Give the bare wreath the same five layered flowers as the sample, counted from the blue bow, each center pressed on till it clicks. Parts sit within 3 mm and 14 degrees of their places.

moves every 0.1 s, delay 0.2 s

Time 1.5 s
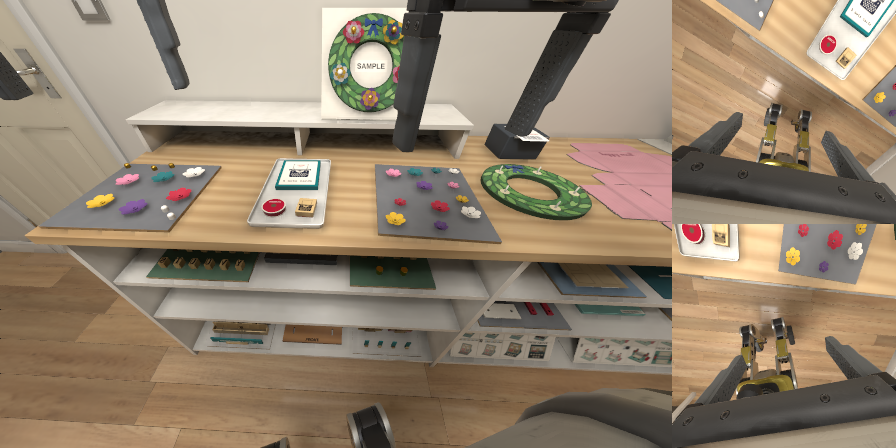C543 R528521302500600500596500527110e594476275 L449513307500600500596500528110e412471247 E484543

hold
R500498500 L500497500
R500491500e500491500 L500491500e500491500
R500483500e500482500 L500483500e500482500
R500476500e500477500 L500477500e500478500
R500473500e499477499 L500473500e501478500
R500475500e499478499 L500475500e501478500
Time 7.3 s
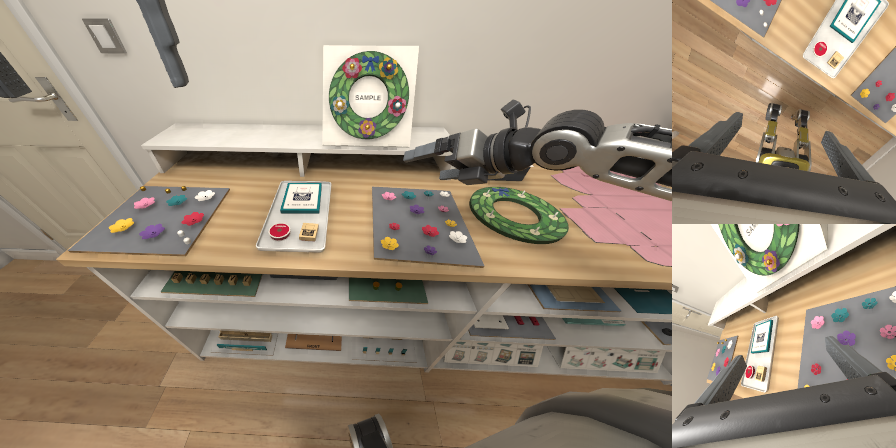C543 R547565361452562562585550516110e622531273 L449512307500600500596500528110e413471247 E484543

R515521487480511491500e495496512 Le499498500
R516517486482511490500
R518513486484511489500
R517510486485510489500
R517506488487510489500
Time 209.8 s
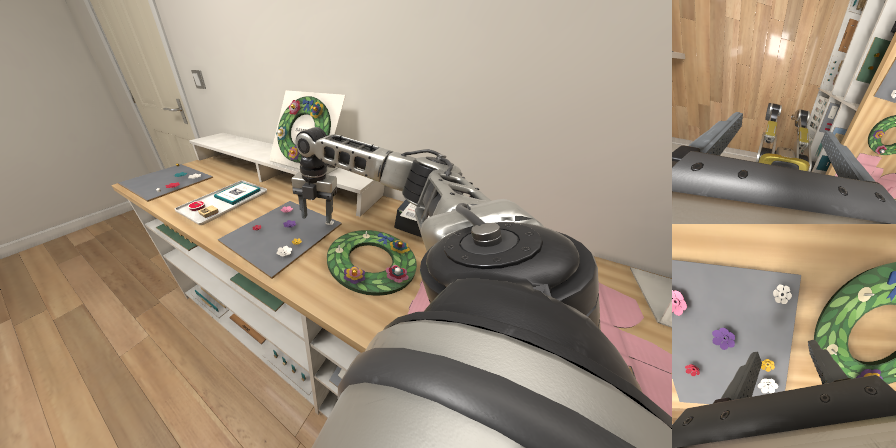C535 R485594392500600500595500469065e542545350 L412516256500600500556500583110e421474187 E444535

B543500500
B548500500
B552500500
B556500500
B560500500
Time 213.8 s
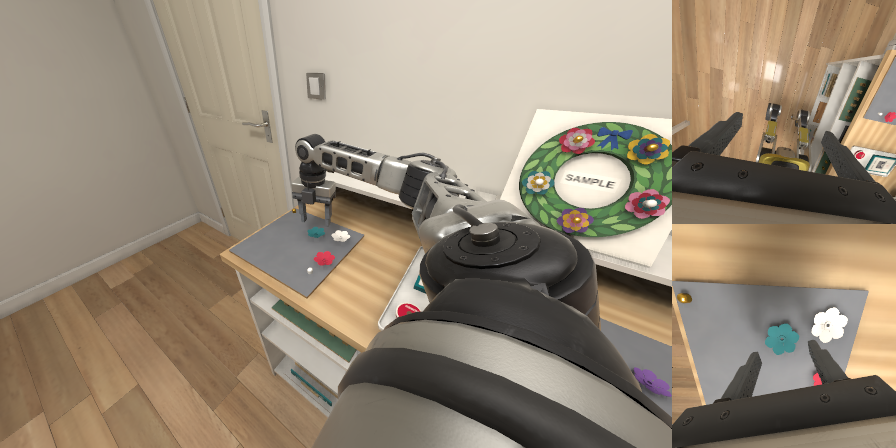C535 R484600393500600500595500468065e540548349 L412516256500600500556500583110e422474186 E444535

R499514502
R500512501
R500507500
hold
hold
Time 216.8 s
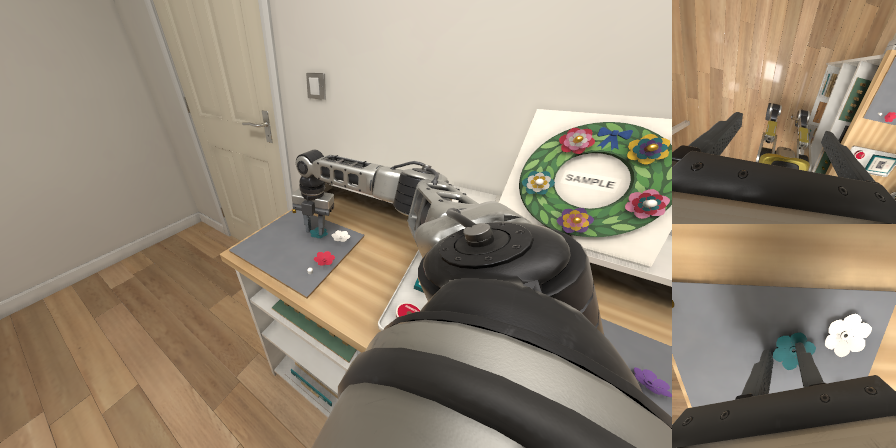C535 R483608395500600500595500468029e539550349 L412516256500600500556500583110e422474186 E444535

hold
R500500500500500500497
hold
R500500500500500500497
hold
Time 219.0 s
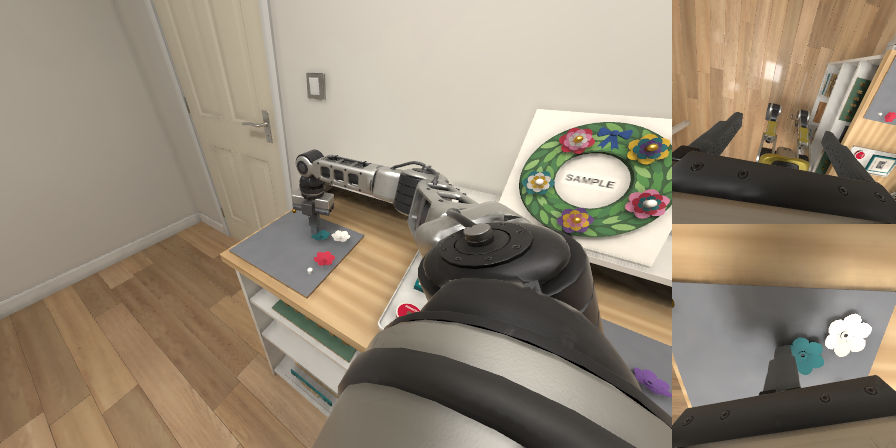C535 R483608395500600500595500468000e539550349 L412516256500600500556500583110e422474186 E444535

hold
hold
R500500500500500500540
R500500500500500500540
R500500501500500500540
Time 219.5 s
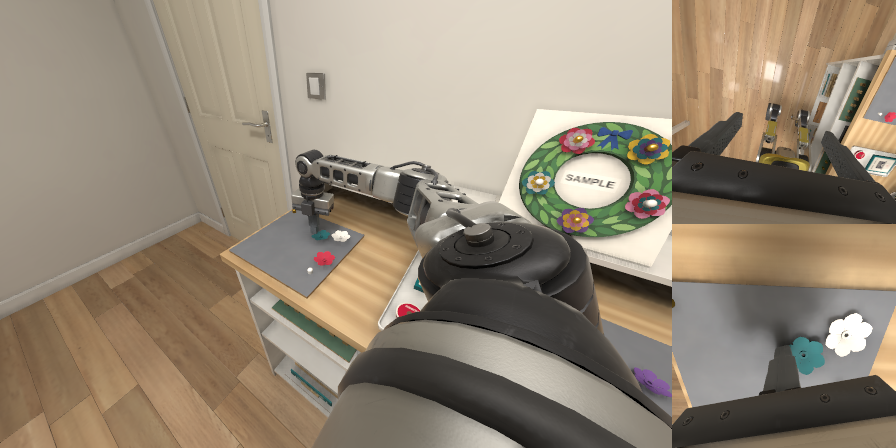C535 R483608395500600500595500468000e539550349 L412516256500600500556500583110e422474186 E444535

R500500500500500500535
hold
R500500500
R500499501
R500490500
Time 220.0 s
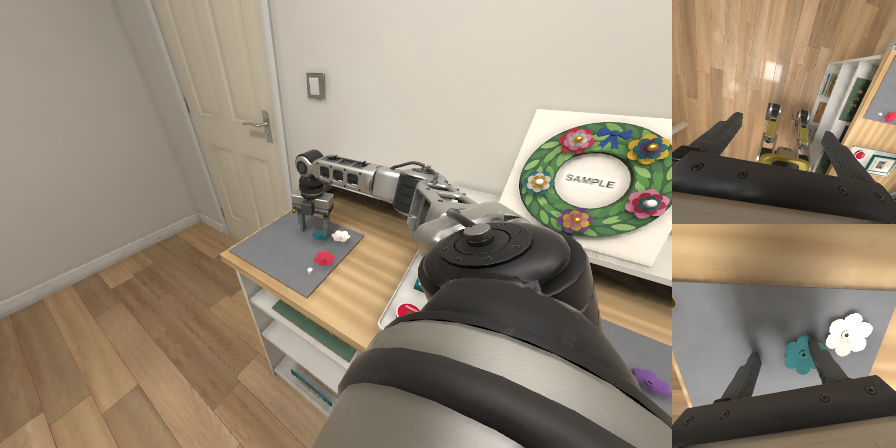C535 R483608395500600500595500468066e539550349 L412516256500600500556500583110e422474186 E444535

R500480500
R500477500
R500480501
R500488501
hold
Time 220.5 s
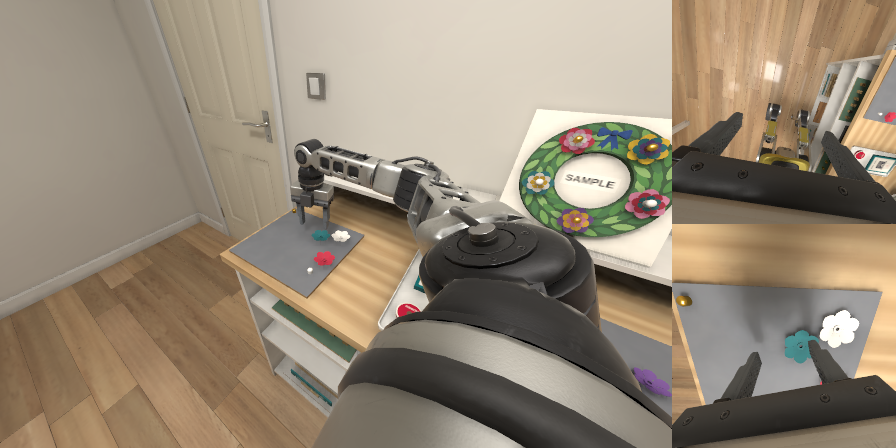C535 R483599395500600500595500468066e539548349 L412516256500600500556500583110e422474186 E444535

hold
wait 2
R501500499500503500500
R502501498500508500500
R503501497500512500500
R504502497500515500500
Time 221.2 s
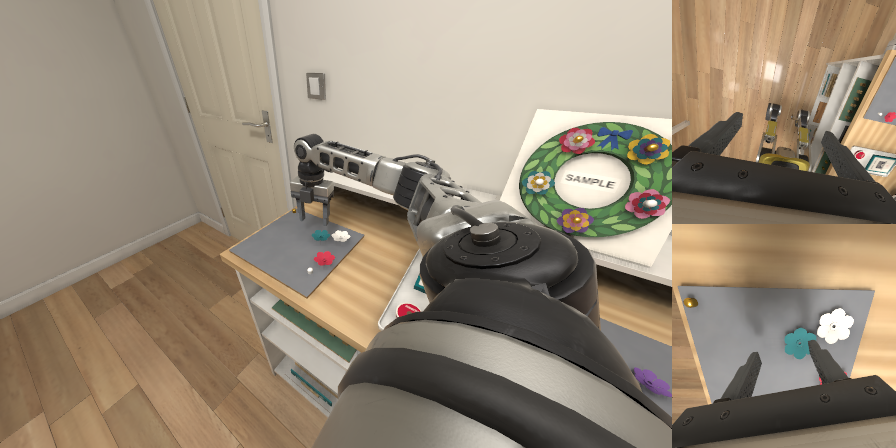C535 R483598394500600500593500463066e540548349 L412516256500600500556500583110e422474186 E444535

R504502496500517500500
R504502496500517500500
R504502496500517500500
R504502496500517500500
R504501496500517500500
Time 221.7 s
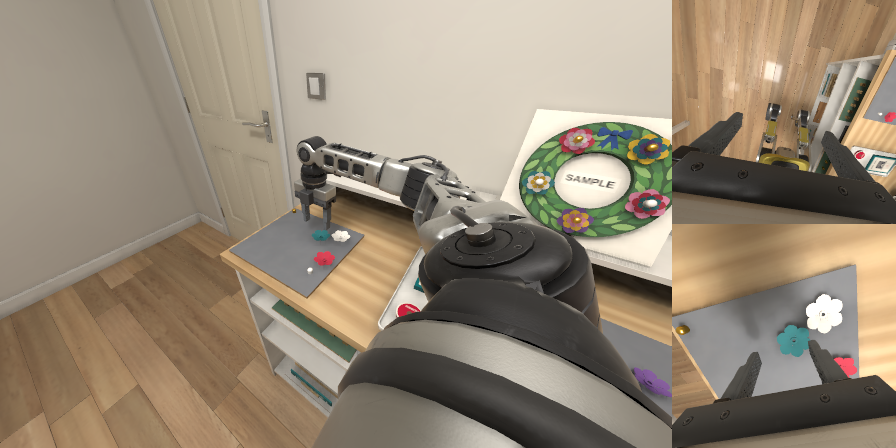C535 R485599393500600500579500439066e542548349 L412516256500600500556500583110e422474186 E444535

R505502496500517500500
R505502496500517500500
R504501496500516500500
R502501497500512500500
R502501499500508500500e503496500
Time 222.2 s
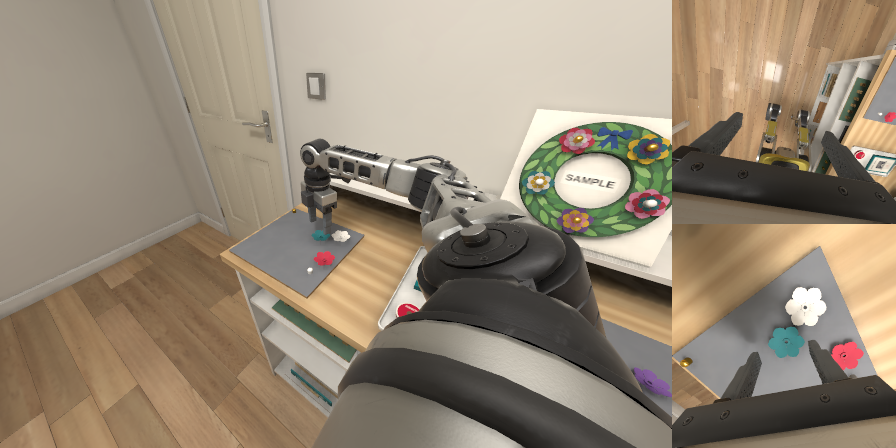C535 R488600390500600500554500416066e546548348 L412516256500600500556500583110e422474186 E444535

R501501500500504500500
hold
R500500499
hold
hold
hold
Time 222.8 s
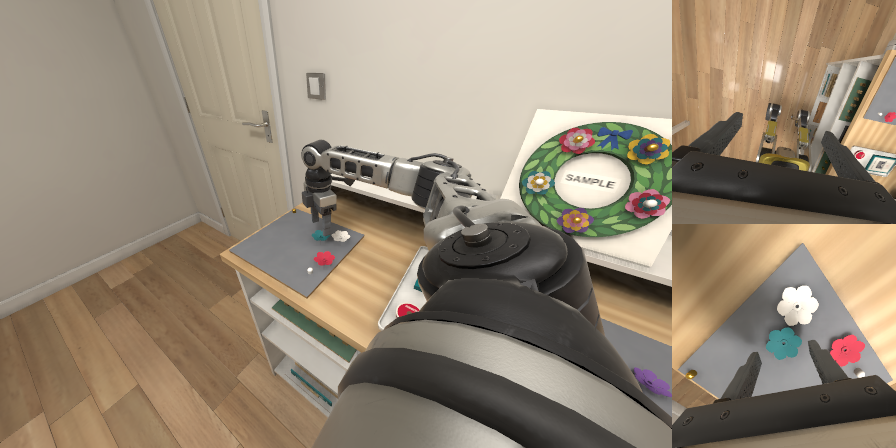C535 R488600390500600501547501412066e547547348 L412516256500600500556500583110e422474186 E444535

R499508500499500500500
R499516500
R499519499
R500516500
R500509500
R500503500
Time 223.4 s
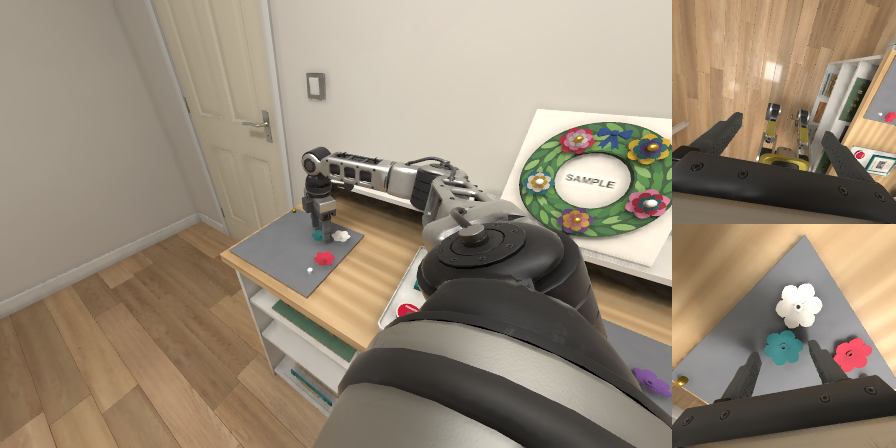C535 R488607390500600499547500412066e546549348 L412516256500600500556500583110e422474186 E444535

hold
R500500500500500500497
hold
R500500500500500500497
hold
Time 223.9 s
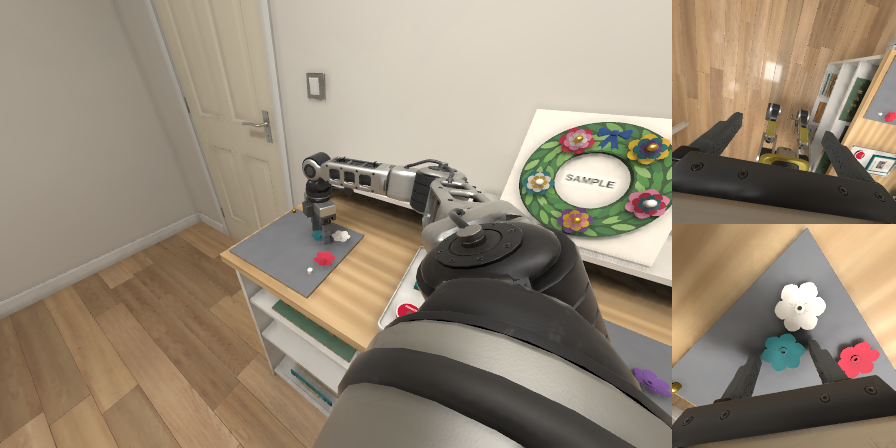C535 R488608390500600500547500412063e546549348 L412516256500600500556500583110e422474186 E444535

R500500500500500500497
hold
R500500500500500500497
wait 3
R500493500
R500485500
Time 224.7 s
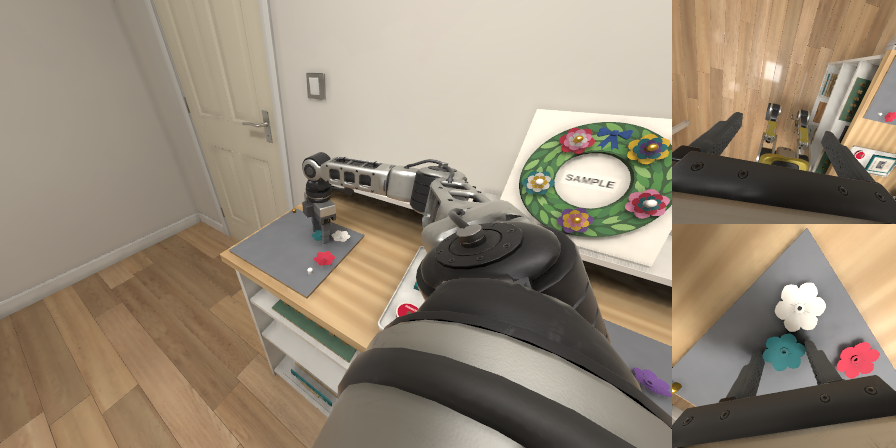C535 R488608390500600500547500412057e546549348 L412516256500600500556500583110e422474186 E444535

R500478500
R500477500
R500479500
R500485500
R500492500
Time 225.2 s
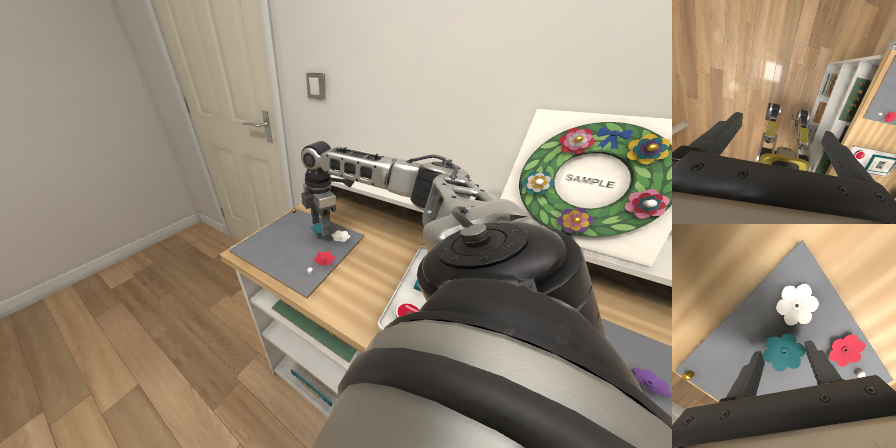C535 R488599390500600500547500412057e547546348 L412516256500600500556500583110e422474186 E444535

hold
hold
hold
B497500500
B492500500
B486500500
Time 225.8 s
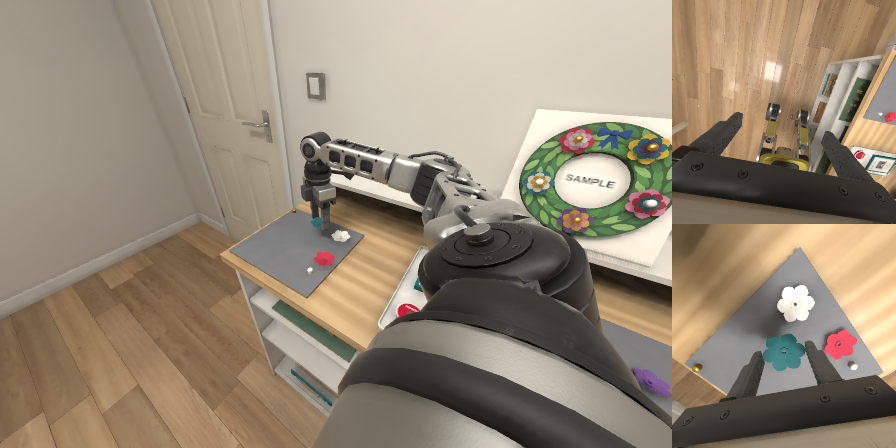C535 R488596390500600500547500412057e547546348 L412516256500600500556500583110e422474186 E444535

B480500500
B473500500
B467500500
B462500500
B458500500
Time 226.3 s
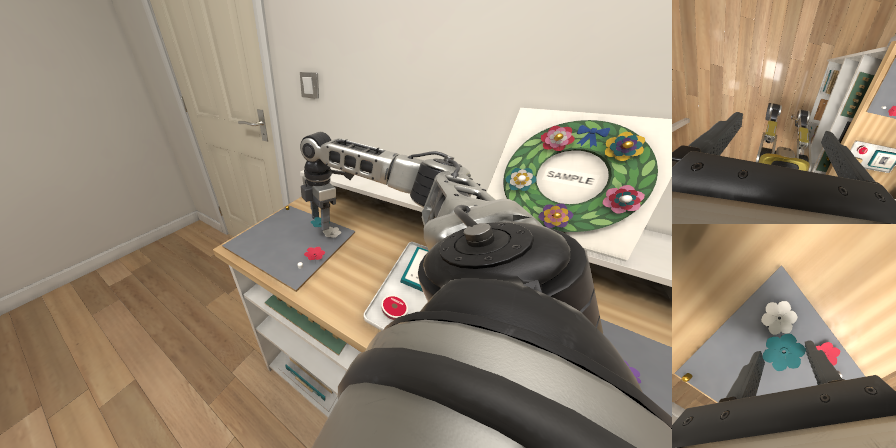C535 R488596390500600500547500412057e547546348 L412516256500600500556500583110e422474186 E444535

B453500500
B448500500
B444500500
B440500500
B437500500
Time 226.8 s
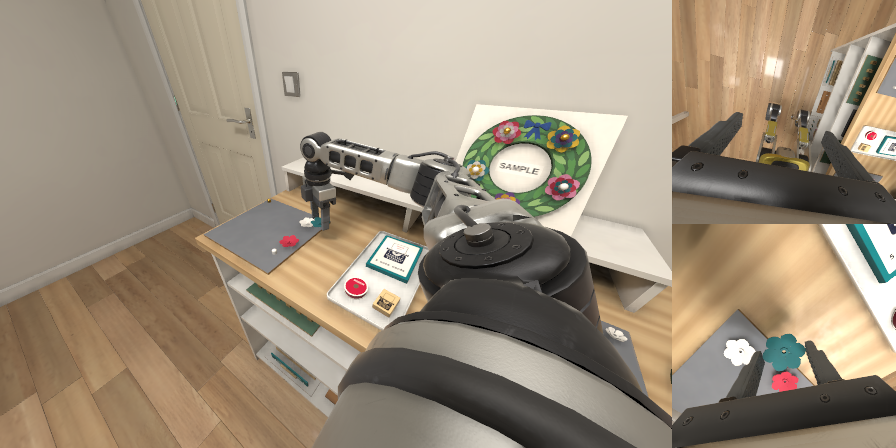C535 R488596390500600500547500412057e547546348 L412516256500600500556500583110e422474186 E444535

B434500500
B431500500
B429500500
B428500500
B427500500
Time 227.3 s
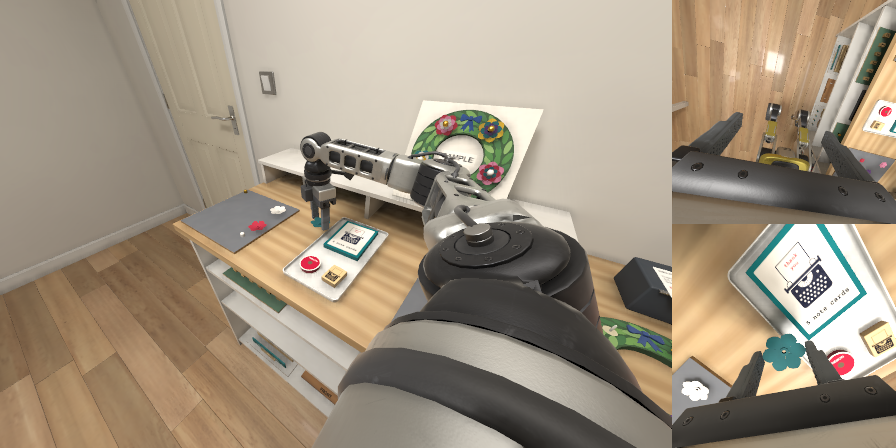C535 R488596390500600500547500412057e543546350 L412516256500600500556500583110e419474188 E444535

B426500500
B426500500
B426500500
B427500500
B428500500
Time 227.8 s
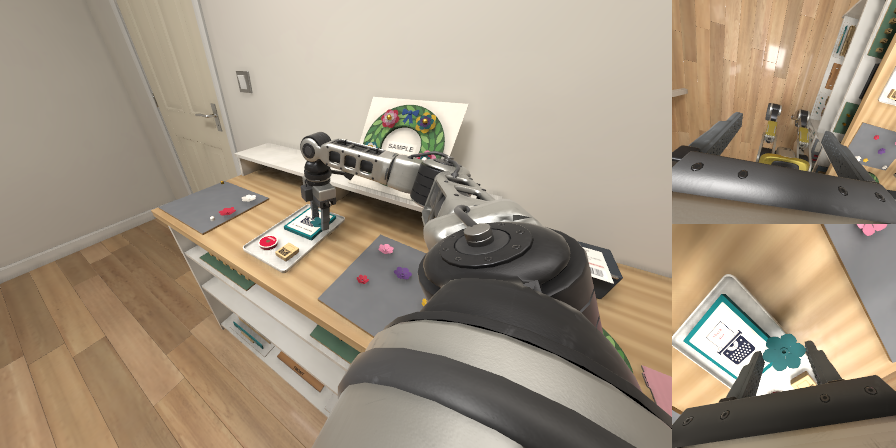C535 R488596390500600500547500412057e547546348 L412516256500600500556500583110e422474186 E444535

B431500499
B433500499
B436500500
B439500501
B443500500
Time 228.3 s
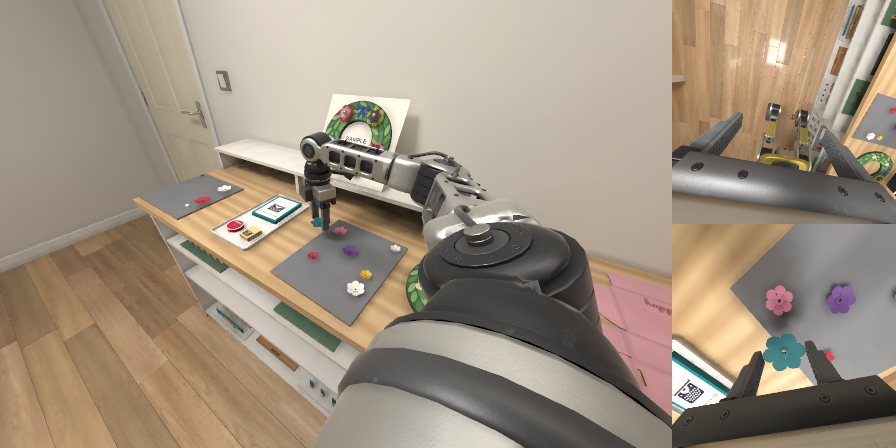C535 R488596390500600500547500412057e547546348 L412516256500600500556500583110e422474186 E444535

B447500500
B451500500
B456500500
R500500500 B461500500
B466500500
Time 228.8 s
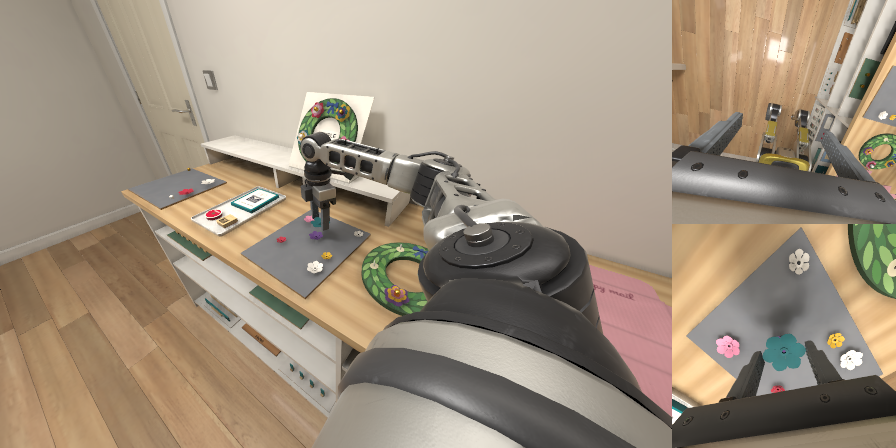C535 R488596390500600500547500412057e546546348 L412516256500600500556500583110e422474186 E444535

B472500500
B478500500
B484500500
B490500500
B495500500
